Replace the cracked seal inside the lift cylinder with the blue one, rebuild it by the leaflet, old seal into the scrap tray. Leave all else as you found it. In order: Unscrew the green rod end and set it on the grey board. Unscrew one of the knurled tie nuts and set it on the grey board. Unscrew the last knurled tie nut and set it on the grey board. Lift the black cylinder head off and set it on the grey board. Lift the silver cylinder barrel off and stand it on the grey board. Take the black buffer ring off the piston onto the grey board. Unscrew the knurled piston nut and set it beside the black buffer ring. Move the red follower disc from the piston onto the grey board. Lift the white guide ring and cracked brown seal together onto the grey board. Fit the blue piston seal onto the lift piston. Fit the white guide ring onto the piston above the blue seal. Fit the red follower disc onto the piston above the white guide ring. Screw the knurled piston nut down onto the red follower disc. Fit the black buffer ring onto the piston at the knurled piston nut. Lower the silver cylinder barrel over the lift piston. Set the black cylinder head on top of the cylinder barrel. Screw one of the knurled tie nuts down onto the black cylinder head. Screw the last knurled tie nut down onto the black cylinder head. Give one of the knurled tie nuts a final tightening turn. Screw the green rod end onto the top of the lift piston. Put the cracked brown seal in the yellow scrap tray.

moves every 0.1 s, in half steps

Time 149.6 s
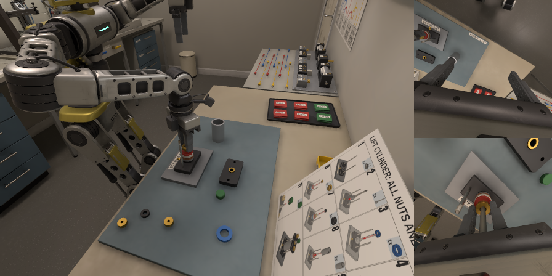C537 R482610384500600500558500419028e422539347 L479545457500600500506500600110e463507525

R500500500500386500500
R500500500500386500500
R500500498500386500500e502492500
R500500498500386500500
R500500498500388500500
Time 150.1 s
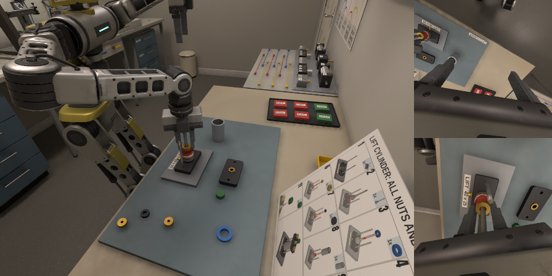C537 R482610384500600500598500520028e422538347 L479545457500600500506500600110e463507525

R500500500500388500500
R500500500500386500500
R500500500500386500500
R500500500500386500500
R500500500500386500500e502494500
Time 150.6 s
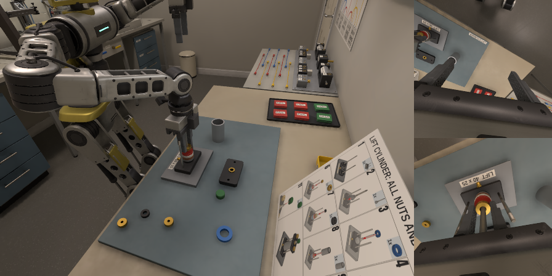C537 R482610384500600500531500595028e422539347 L479545457500600500506500600110e463507525

R500500500500394500500
R500500500500434500500
R500500500500476500500
hold
hold
R500492500
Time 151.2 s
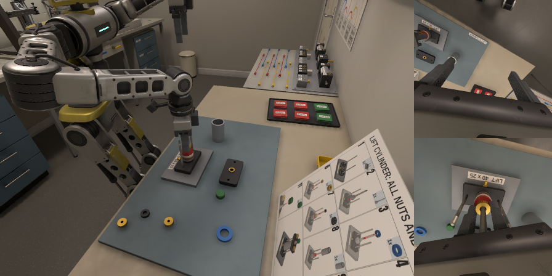C537 R482610384500600500492500600028e422538347 L479545457500600500506500600110e463507525

R500484500
R500474500
R500464500
R500448500
R500436500
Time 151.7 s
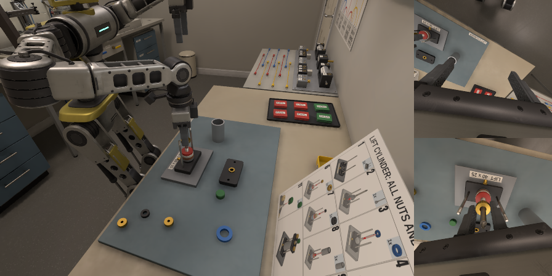C537 R482601384500600500492500600028e421536346 L479545457500600500506500600110e463507525

R500430500
R500432500
R500448500
R500466500
R500482500
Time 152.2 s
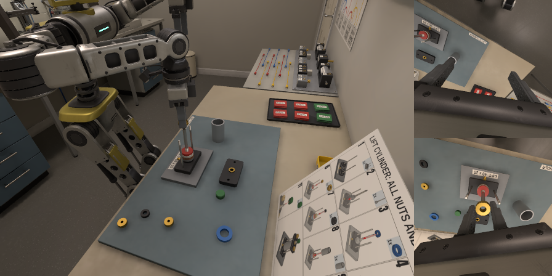C537 R482586384500600500492500600028e420532346 L479545457500600500506500600110e463507525

R500494500
hold
hold
R498486498
R493472493500504500500
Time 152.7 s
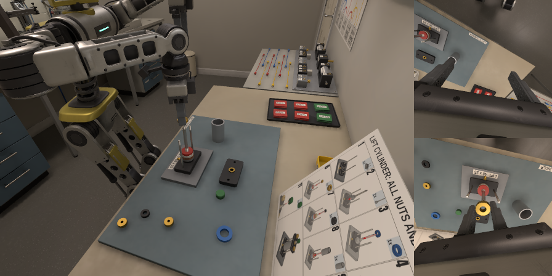C537 R482585384500600500492500600028e420532346 L479545457500600500506500600110e463507525

R475470471500528500500e466488486
R455478449500556500500
R439500434500576500500
R436526431500584500500
R441550436500588502500
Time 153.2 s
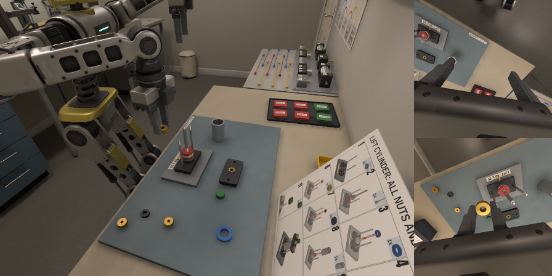C537 R468584369501600500550499587028e404533340 L479545457500600500506500600110e463507525

R447566445500588502500
R458580453500584500500
R463588460500580500500
R466590463500580500500
R466590465498580500500
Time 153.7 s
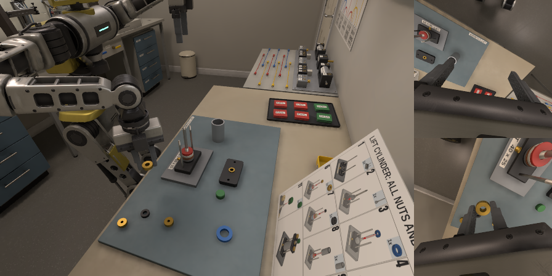C537 R457606357500600500596500527028e390537339 L479545457500600500506500600110e463507525

R469590468498576500500
R473588471500568500500
R483572481500542500500
R491554492
R498536498
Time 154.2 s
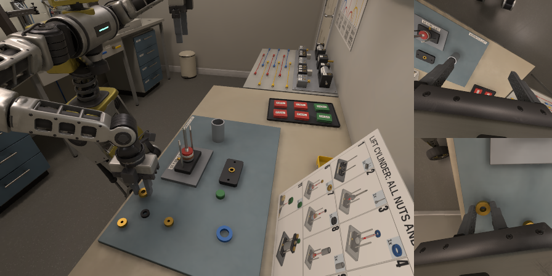C537 R452626352499600500599501488028e389539339 L479545457500600500506500600110e463507525

R500522500
R500508500
R500502500500500498513
hold
hold
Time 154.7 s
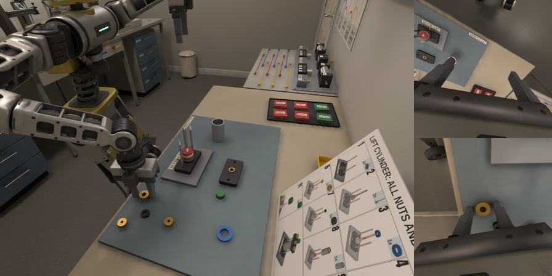C537 R452628352500600500599500488041e390539339 L479545457500600500506500600110e463507525

hold
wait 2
R500486500
R502468502500502500500
R505450507502508500500
R512440514506516499500
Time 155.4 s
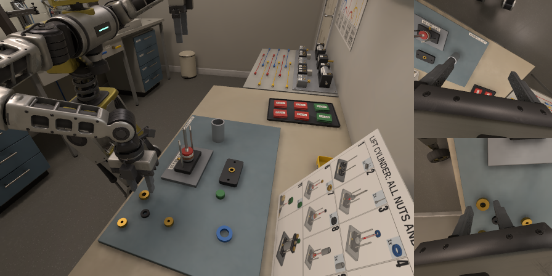C537 R453622353500600500599500485041e388538339 L479545457500600500506500600110e463507525

R523436529515538497500
R533440543521560494500
R539442550524570490500
R543444551523572486500
R546444547522572482500
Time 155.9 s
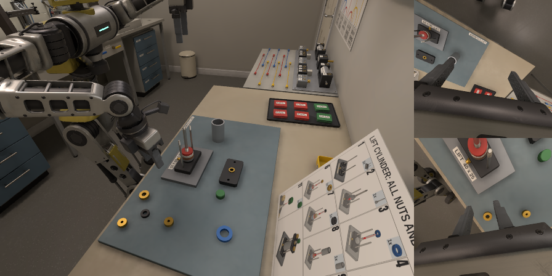C537 R463604365515598516574499433041e386537339 L479545457500600500506500600110e463507525

R546444547520572481500
R548442546516572479500
R549442544513574476500
R547442541509574473500
R545442541507572473500
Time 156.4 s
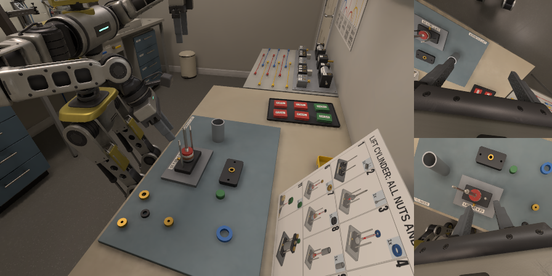C537 R476588376545589507516499401041e386536339 L479545457500600500506500600110e463507525

R544444539503570474500
R540452534500568476500e574488506 Le500500498
R532480526500556480500e574486508
R523506517499540484500e557490509
R511526508500520492500
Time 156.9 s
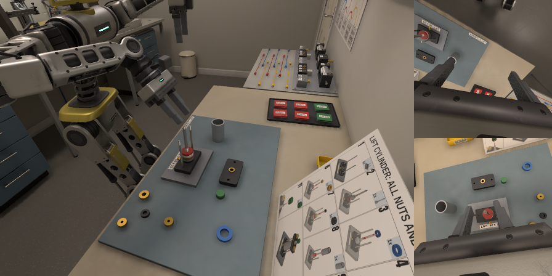C537 R484583383558579481468500405041e403534340 L479545457500600500506500600110e463507525

R504526503
R498518500
hold
hold
hold
R500514500
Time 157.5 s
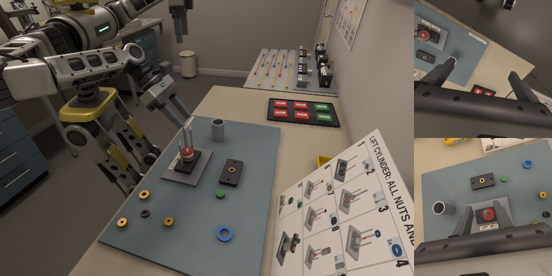C537 R484585383558579480468500405041e405535340 L479545457500600500506500600110e463507525

R500530500
R500548500
R500562500
R500568502
R500568500
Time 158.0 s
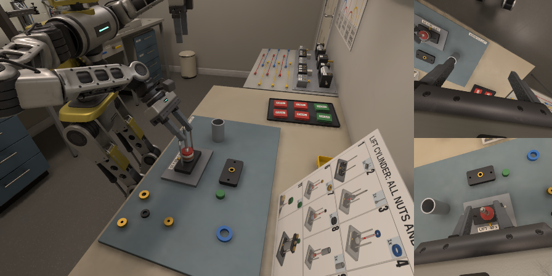C537 R484599383558579480468500405041e407538341 L479545457500600500506500600110e463507525

R500564500
R498558500
R498542502
R500528500
R500514500
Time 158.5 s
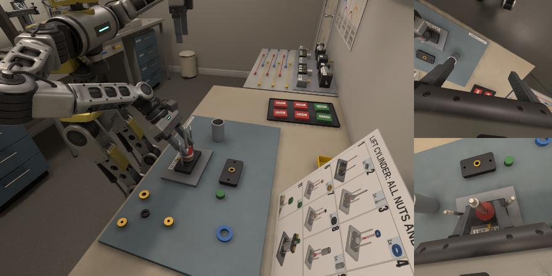C537 R484612384558579480468500405041e410542342 L479545457500600500506500600110e463507525

hold
hold
hold
R498498498500500500460
hold
hold
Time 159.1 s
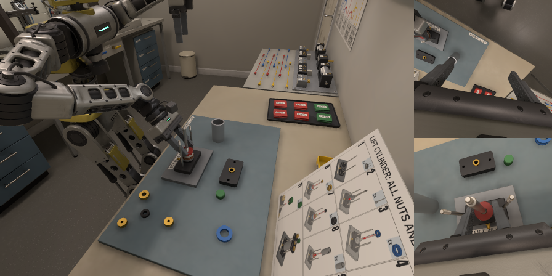C537 R484612383558579480468500405036e409542342 L479545457500600500506500600110e463507525

hold
R500498500
R500492500
R500486500
R500482500
R500478500
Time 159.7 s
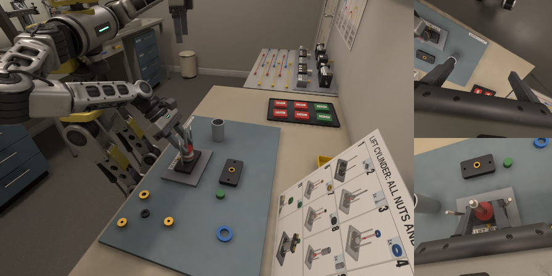C537 R484609383558579480468500405036e409542342 L479545457500600500506500600110e463507525

R500472500
R502462500
R500446500e493478497
R500432500
R500428500
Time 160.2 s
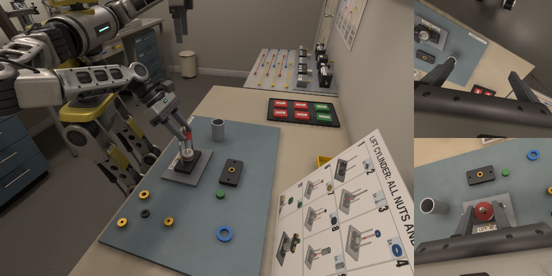C537 R484597383558579480468500405036e406538341 L479545457500600500506500600110e463507525

R500432500
R500446498
R500464500
R502482500
hold
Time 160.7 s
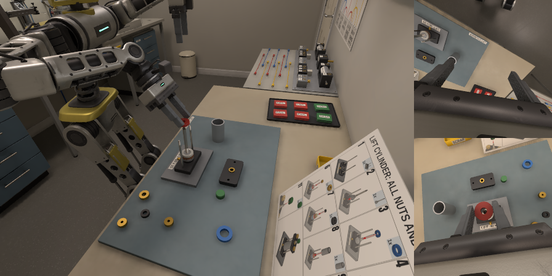C537 R484585383558579480468500405036e404535340 L479545457500600500506500600110e463507525

hold
hold
R498488498
R496474491
R488470465500496500500
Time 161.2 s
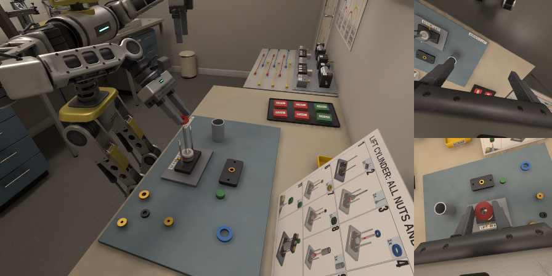C537 R483581382558579481468500405036e403535340 L479545457500600500506500600110e463507525

R481476439500492500500
R476500422500490500500
R474526420500488500500
R477554428500486500500
R481572439500488500500
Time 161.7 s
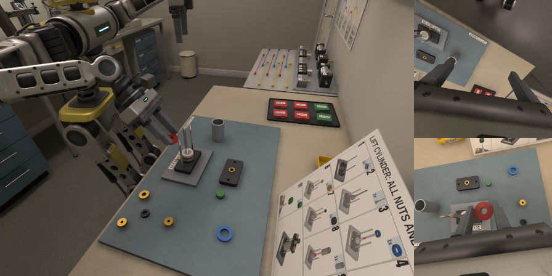C537 R477588362560579487479500402036e381537339 L479545457500600500506500600110e463507525

R485586452498488500500
R487590459498488500500
R487590461500488500500e491504502
R487590461502488500500e498504502
R486588465500490500500e510502500
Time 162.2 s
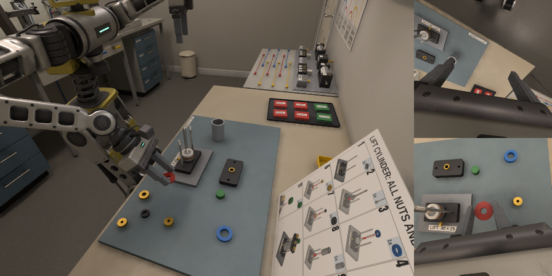C537 R473612351561579494489500401036e376538340 L479545457500600500506500600110e463508525

R489584473500492500500e523500498
R493570484500494500500e527502499
R497552493e527506497
R500532498
R500520500
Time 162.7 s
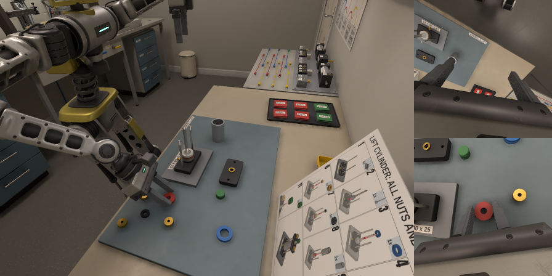C537 R472626348561579496493500400036e382539339 L479545457500600500506500600110e463508525

R500508500
R500502500500500500511
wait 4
R500500500
hold
hold
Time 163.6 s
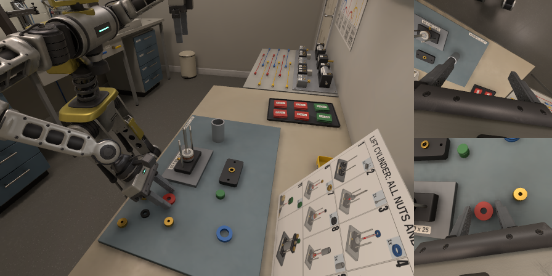C537 R472627348561579496493500400047e383539339 L479545457500600500506500600110e463507525

R500486500
R500468500
R502450502
R502436509500502500500
R507422520500506500500
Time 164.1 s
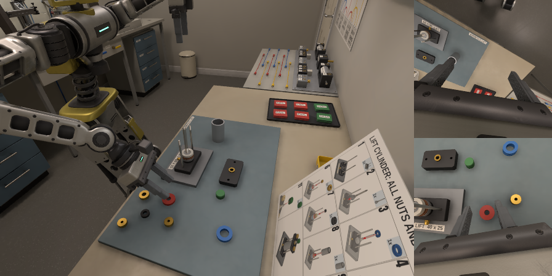C537 R472615349561579495492500400047e377538339 L479545457500600500506500600110e463507525

R511414529500510500500
R514410535500512500500
R513410539500512500497e500504502
R515408541500512500500e510508500
R516410544500512500500
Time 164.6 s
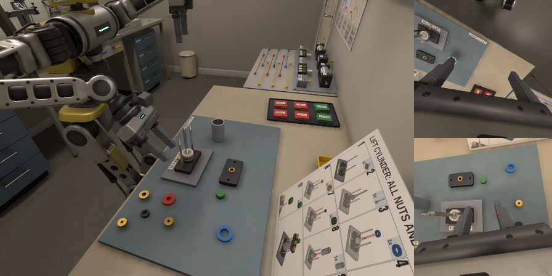C537 R476590360561579488481500402044e376538340 L479545457500600500506500600110e463507525

R519418552500512500500
R521432563500514500500
R526452576500514500500
R529476583500512500500
R523510572500510500500
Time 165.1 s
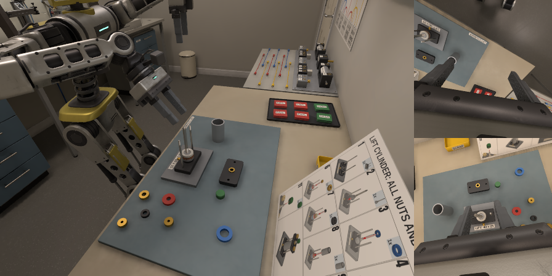C537 R483577378559579481470500405044e395535339 L479545457500600500506500600110e463507525

R515538552500506500500
R507542526
R502532509
R500518502
hold
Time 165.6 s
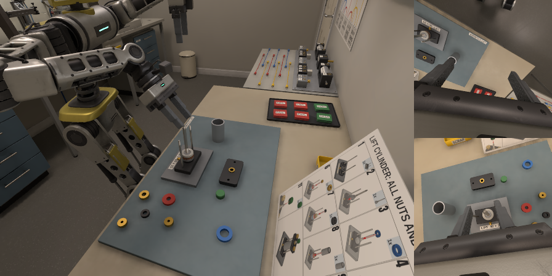C537 R484585383558579480468500405044e404536340 L479545457500600500506500600110e463507525

hold
hold
R500512498
R500526498500502500500
R500544500
R500556500
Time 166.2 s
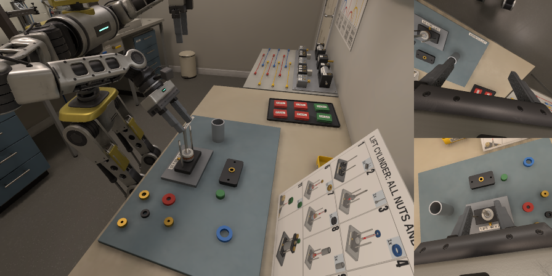C537 R484591383558579480467500406044e405537341 L479545457500600500506500600110e463507525

R500562500
R500564500
R498564502e517510505
R500562502
R500556500
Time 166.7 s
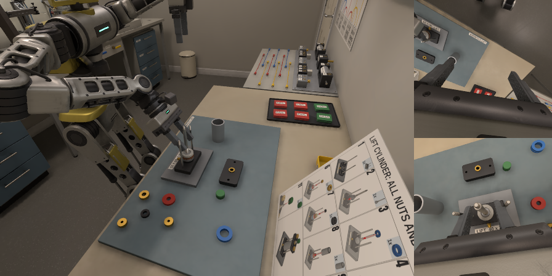C537 R484608383558579479467500406044e409541342 L479545457500600500506500600110e463507525

R498552500
R500538500
R500522500
R500510502
hold
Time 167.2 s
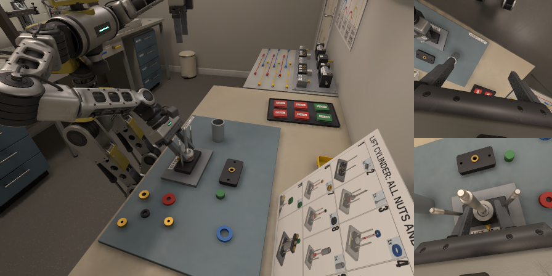C537 R484616383558579480467500406044e412544343 L479545457500600500506500600110e463507525

hold
hold
R500498498
R501498496502500500460
R500498498502500500460
R500500498500500500460
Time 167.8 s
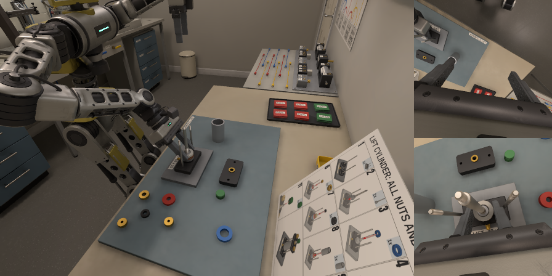C537 R484616383558579480467501406038e411543343 L479545457500600500506500600110e463507525

R500500500498500500490
R500498500500500500490
R500492500500500500490
R500484500
R500480500
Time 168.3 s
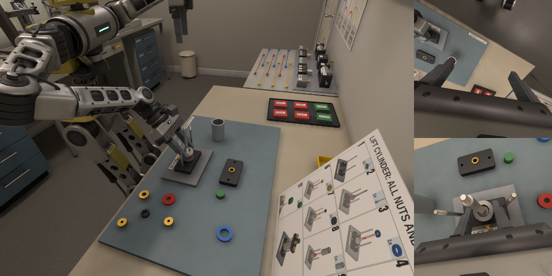C537 R484614383558579480467500406038e410543342 L479545457500600500506500600110e463507525

R500476500
R500464500
R500450500
R500436500
R500426498
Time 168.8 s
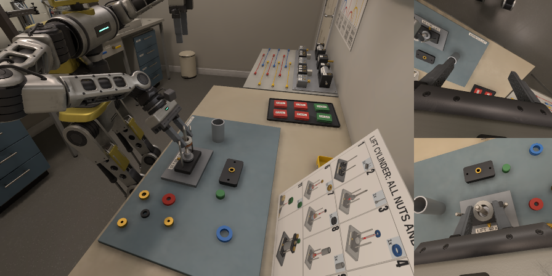C537 R484603383558579480467500406038e407540341 L479545457500600500506500600110e463507525

R500420500
R500424500
R502440500
R502460500
R500480500
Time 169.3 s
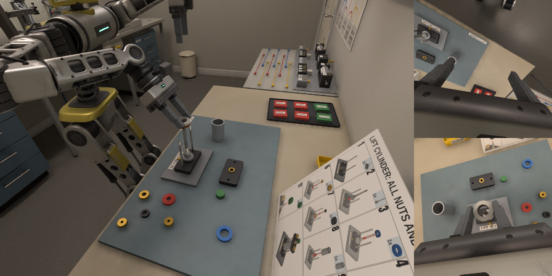C537 R484585383558579480467500406038e404536340 L479545457500600500506500600110e463507525

hold
R500498498
hold
R500498498
R500486498
R502474490
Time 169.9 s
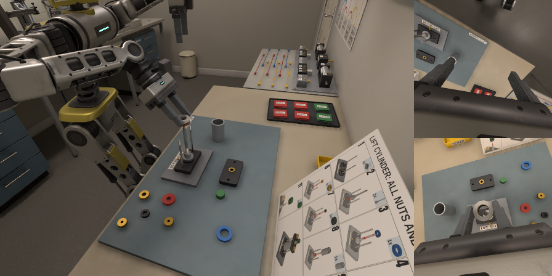C537 R484584383558579480467500406038e404536340 L479545457500600500506500600110e463507525

R507472463
R511478431
R515498411
R516518405
R515542409
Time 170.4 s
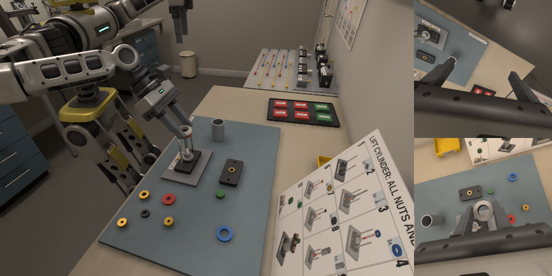C537 R487581365558579480467500406038e393536339 L479545457500600500506500600110e463507525

R512560417
R509576432
R508588447
R506596458
R505598464
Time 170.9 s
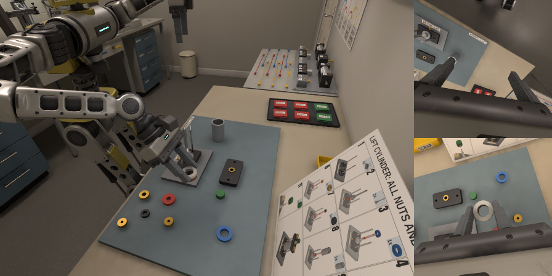C537 R489605346558579480467500406038e391538339 L479545457500600500506500600110e463507525

R504598470
R503594474e536510503
R503578484e536506503
R501556494
R500536500
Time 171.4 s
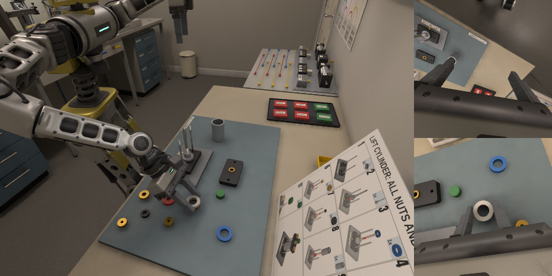C537 R490625341558579480467500406038e399541340 L479545457500600500506500600110e463507525

R498522500
R500510500
R500504500500500502510
hold
hold
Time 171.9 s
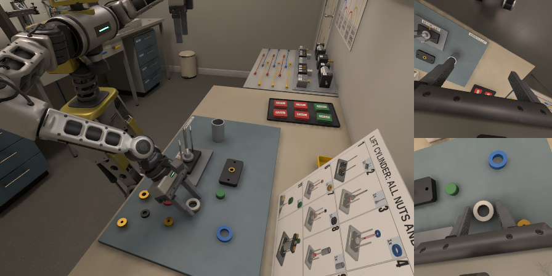C537 R490627341558579480467500406048e401542340 L479545457500600500506500600110e463507525

hold
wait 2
R500486500
R500470500
R505452495500500498500
R517444487500500498503
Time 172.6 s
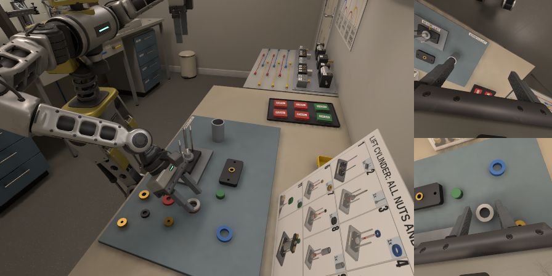C537 R490621341558579480467500406048e398540339 L479545457500600500506500600110e463507525

R539456467
R561474448
R573486438
R573494438
R558514450
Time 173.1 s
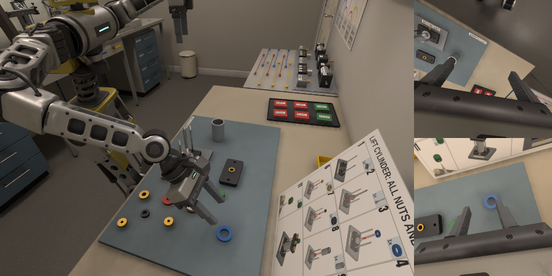C537 R505614328558579480467500406051e408540341 L479545457500600500506500600110e463507525

R539536465500500500503
R520542481
R505534493
R498518498
Re506496501
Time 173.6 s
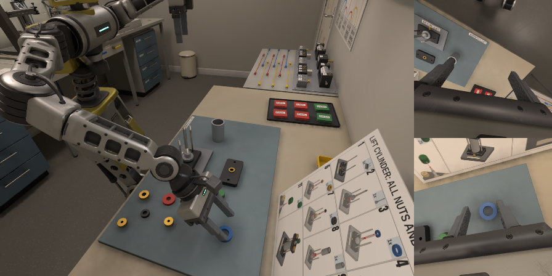C537 R511622323558579480467501406054e416544345 L479545457500600500506500600110e463507525

hold
R502500502
hold
hold
hold
R497508493
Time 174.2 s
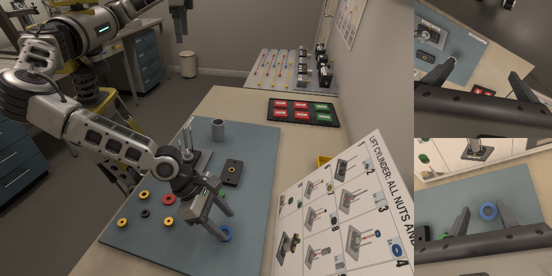C537 R511622323558579480467500406054e417543345 L479545457500600500506500600110e463507525

R496516487
R498522489
R499524496
hold
R498506498
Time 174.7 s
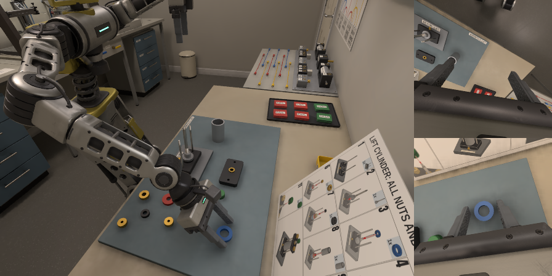C537 R510627321558579480467500406054e418546346 L479545457500600500506500600110e463507525

R500500500
hold
hold
hold
R502500500500500500492
hold
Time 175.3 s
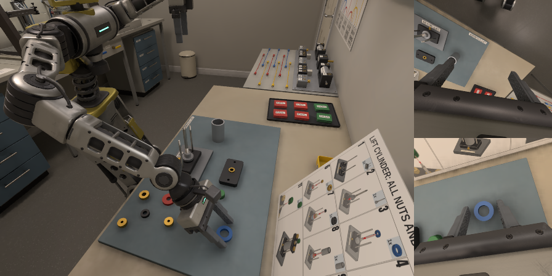C537 R510627321558579480467500406052e419546346 L479545457500600500506500600110e463507525

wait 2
R500500500500500500460
R500500500500500500460
R500500500500500500490
R500500500500500500490
R500498500500500500490
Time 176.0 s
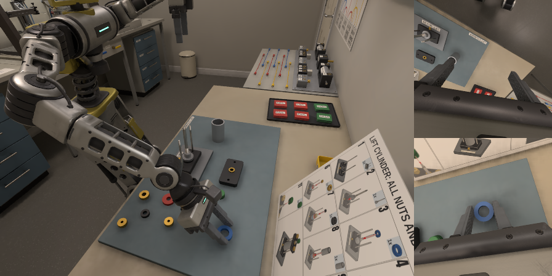C537 R511627321558579480467500406038e419546346 L479545457500600500506500600110e463507525

R500488500
R500476500
R497464504
R494460509
R489454524
